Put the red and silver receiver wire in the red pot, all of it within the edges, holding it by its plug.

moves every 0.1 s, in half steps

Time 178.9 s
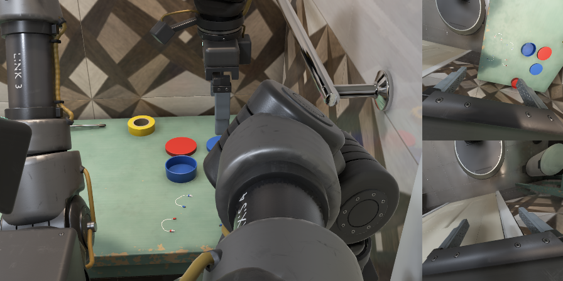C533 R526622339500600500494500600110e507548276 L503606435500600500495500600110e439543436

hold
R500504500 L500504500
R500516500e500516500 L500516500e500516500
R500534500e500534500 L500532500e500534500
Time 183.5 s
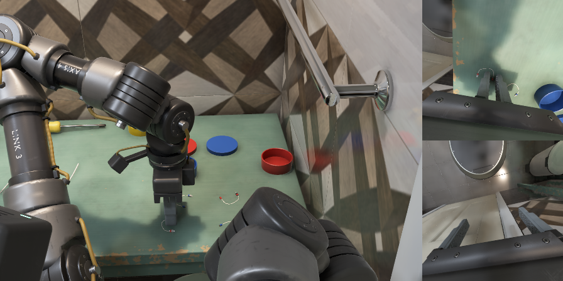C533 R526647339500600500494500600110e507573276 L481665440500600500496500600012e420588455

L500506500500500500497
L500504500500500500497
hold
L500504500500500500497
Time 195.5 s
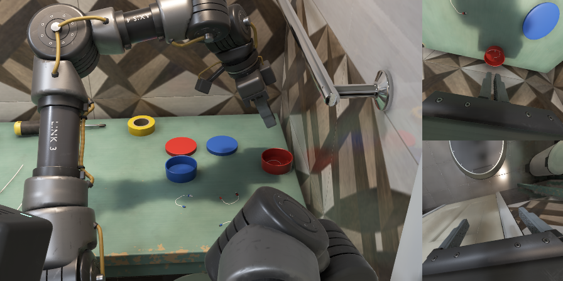C533 R526647339500600500494500600110e507573276 L530639481542591501497500600007e441585457

hold
hold
hold
hold
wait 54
done
